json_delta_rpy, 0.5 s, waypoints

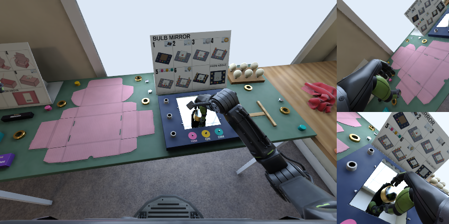R 506 -146 51, 1 1 -100, 99 13 1, 63, tips 15 8 124, 24 85 126, 7 86 126, -10 42 60, -22 40 55. L 362 483 309, 1 -1 -100, -98 19 -1, 45, tips 15 -17 124, 21 -77 125, 4 -77 125, -12 -78 122, -27 -80 109. Base. Head 0 52. Camera 97 2 578, 62 0 -78, 0 -100 0

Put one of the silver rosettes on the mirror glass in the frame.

{"right": {"position": {"x": 20.7, "y": -8.5, "z": 46.2}, "rotation": {"roll": -0.4, "pitch": 0.6, "yaw": -10.9}, "grip": 0.36, "thumb": {"thumb_x": -0.4, "thumb_y": 14.6, "thumb_z": 0.1}, "index": {"index_x": -0.6, "index_y": -14.0, "index_z": 0.1}, "middle": {"middle_x": -0.2, "middle_y": -15.0, "middle_z": 0.1}, "ring": {"ring_x": 0.0, "ring_y": -2.2, "ring_z": 6.2}, "little": {"little_x": 1.0, "little_y": -1.1, "little_z": 4.4}}, "left": {"position": {"x": 0.1, "y": 0.1, "z": 0.0}, "thumb": {"thumb_x": 0.1, "thumb_y": 0.4, "thumb_z": 0.0}, "index": {"index_x": 0.0, "index_y": -0.4, "index_z": 0.2}, "middle": {"middle_x": 0.0, "middle_y": -0.2, "middle_z": 0.1}, "ring": {"ring_x": 0.0, "ring_y": 0.2, "ring_z": 0.0}, "little": {"little_x": 0.0, "little_y": -0.2, "little_z": 0.0}}}
